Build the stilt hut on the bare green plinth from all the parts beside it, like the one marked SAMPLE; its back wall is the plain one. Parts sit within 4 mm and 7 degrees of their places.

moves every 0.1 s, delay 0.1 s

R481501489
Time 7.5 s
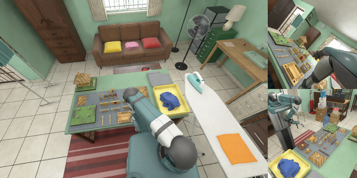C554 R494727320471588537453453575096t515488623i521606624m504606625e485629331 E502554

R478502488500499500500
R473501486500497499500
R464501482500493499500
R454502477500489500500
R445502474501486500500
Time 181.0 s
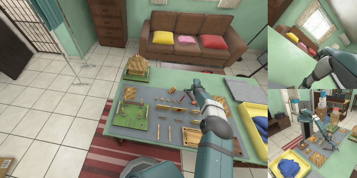C554 R630684392519590540539456581070t515488623i516602625m506544574e579607277 E572554

R501489498500500500500
R504485491500501500500
R508485482500502500500
R513489470500503500500
R517493459500505500500
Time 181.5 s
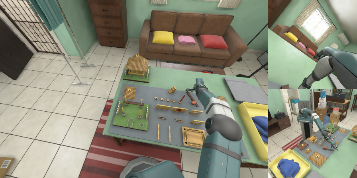C554 R633677385520590539541456580070t515488623i516602625m506544574e580596274 E572554

R520495453500506500500
R522495450499506500500
R522495449499507500500
R522495449499507500500
R523495448500507500500
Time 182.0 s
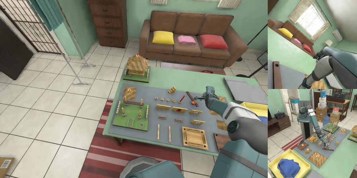C554 R643674360524590537550456575070t515488623i516602625m506544574e585580264 E572554

R523495448499508500500
R523496449499508501500
R523496449499508500500
R523495449500508500500
R523495448500508500500
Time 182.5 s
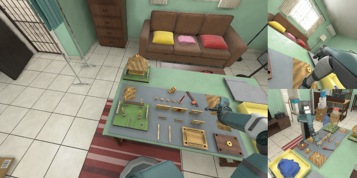C554 R653672336529590533558456568070t515488623i516602625m506544574e588571255 E572554

R523495448500509500500
R523496448499509500500
R523495448499509500500
R522495448499509500500
R522495448500510500500
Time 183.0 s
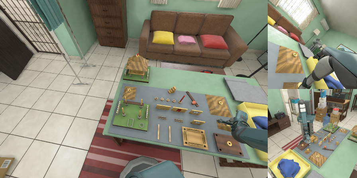C554 R665668310534590529568456558070t515488623i516602625m506544574e591563244 E572554

R523496449500510500500
R523496449500510500500
R522495449499510500500
R520496452499509500500
R518496459499508500500
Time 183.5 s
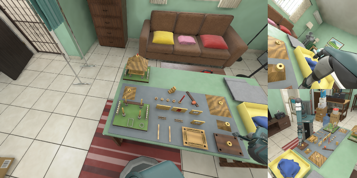C554 R675665285538590523577456546070t515488623i516602625m506544574e594558233 E572554

R513498470500506500500
R509499481500504500500
R505500490
hold
hold
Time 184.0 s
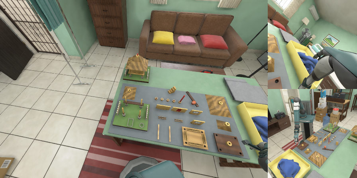C554 R680664274539590520580456540070t515488623i516603625m506544574e596557227 E572554

R500501499
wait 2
B498500500
B489500500
B475500500
B461500500
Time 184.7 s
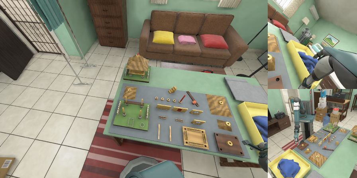C555 R680664273539590519581456540070t515488623i516603625m506544574e596557227 E571554

B449500500
B441500500
B437500500
B438500500
B441500499
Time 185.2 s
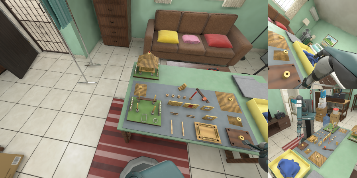C554 R680664273539590520580456540070t515488623i516603625m506544574e599557228 E572554

B449500499
B461500500
B475500500
B489500501
B498500506
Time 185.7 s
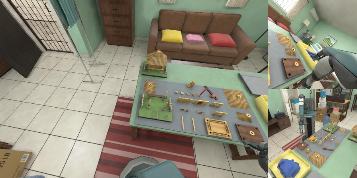C554 R681664273540590520580456540070t515488623i516603625m506544574e596557227 E572554

B501500517
B501500529
R498500501 B500500541
R499501501 B500500551
B500500560
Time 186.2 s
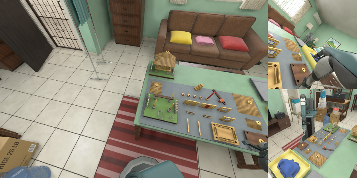C554 R680664274539590520580456540070t515488623i516603625m506544574e596556226 E571554

B501500568
R500501501 B500500574
B500500579
B500500582
B500500584
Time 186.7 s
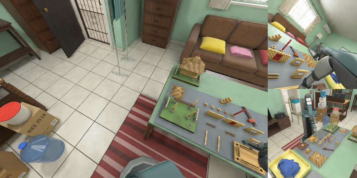C554 R680664274539590520580456540071t515488623i516603624m506544574e596557227 E572554

B500500583
B500500580
B500500577
B500500571
B500500564
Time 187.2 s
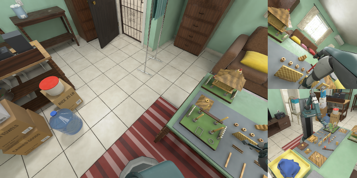C554 R680664274539590520580456540071t515488623i516604624m506544574e596557225 E572554

B500500555
R500501499 B500500545
B500500535
B500500523
B500500511
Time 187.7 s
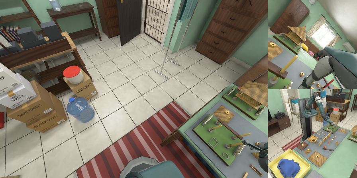C554 R680664273539590520580456540071t515488623i516604624m506544574e596556226 E572554

R501501499 B507500497
B521500485
B537499474
R503504500 B548499466
B551498464
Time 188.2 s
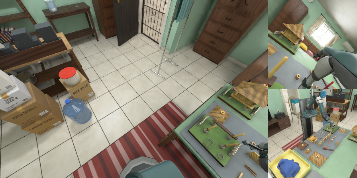C554 R681664273540590519580456540071t515488623i516604624m506544574e593556227 E572554

B545499469
B532499479
B516500490
R498499500
hold
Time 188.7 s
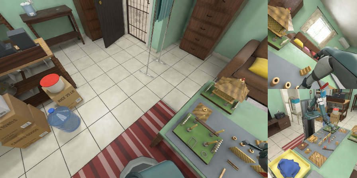C554 R680664273539590519581456540071t515488623i516604624m506544574e595557227 E571554

hold
hold
hold
hold
hold
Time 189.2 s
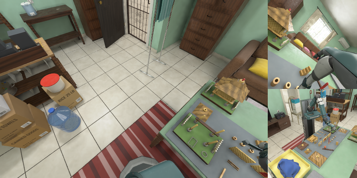C554 R680664273539590520580456540071t515488623i516604624m506544574e596556227 E572554

hold
R503501498501501501500t500506502i499496501
R508501496502503502500t500515502i499487501
R516501491503505504500i499487501
R523500488505508506500i500491498
R530500484506510508500i500492489
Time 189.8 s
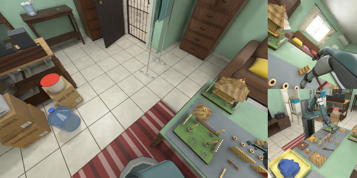C554 R685664271537591520584458534052t515501625i515591626m506544574e597557226 E572554

R535500481507512509500i501489482
R537500479508513509500t500500497i501490485
R538501478509513509500t500504493i501490492
R538500478509513508500t500509486i501491498
R538501478508513508500t501511484i501495500
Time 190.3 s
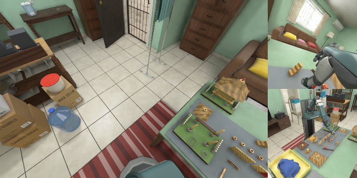C554 R702664262527593527595470509037t516507621i516574608m506544574e603562222 E572554

R538500478508513508500t501510488i501497500
R538500478508513508500t501510494
R536501479508513507500
R533503480508512506500t500502499i501494498m500500499
R528511483506510505500i500499500m499500500
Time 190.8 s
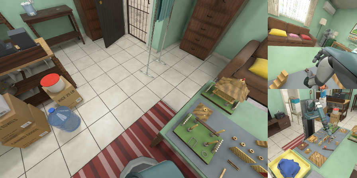C554 R721664252520591535597485484019t517522607i517569608m506544574e611571218 E572554

R524521485505508505500t500502500
R522533487505508504500t501505499i500498499m500500499
R521541487505508504500t500503500i499501500m501500500
R521546486505508503500t500501500
R521546487504507503500m500500501
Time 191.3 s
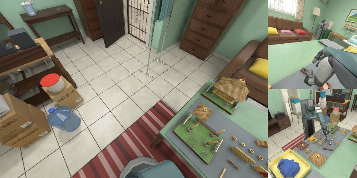C554 R733678246518590541595496469015t517525606i517567607m506544573e620587216 E572554

R516543490503505502500
R510538493502504501500
R504527496
R502517498
R500508500
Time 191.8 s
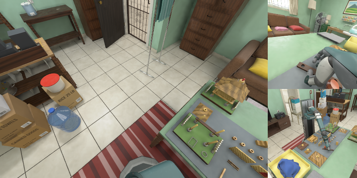C554 R739696242518588544592500462016t517525606i517569608m506544574e626608215 E572554

R500504500500500500500
hold
hold
hold
R500505500
R500509500
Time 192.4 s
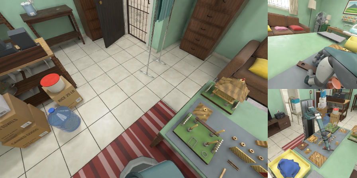C554 R739697242518588543592500462016t517525606i517569608m506544574e626610215 E572554

R500512500
R500510500
R500506500
hold
Rt501506500i501494500
